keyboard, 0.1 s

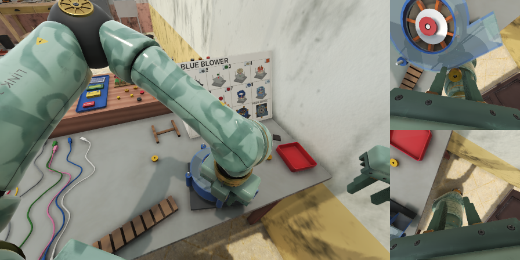R 391 351 138, 0 100 0, 84 0 -54, 34. L 70 392 150, 0 100 1, 81 0 -59, 34. Base. Head 15 46. Camera 526, 0 72 70, 100 0 0

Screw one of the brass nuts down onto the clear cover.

L> f1 q2
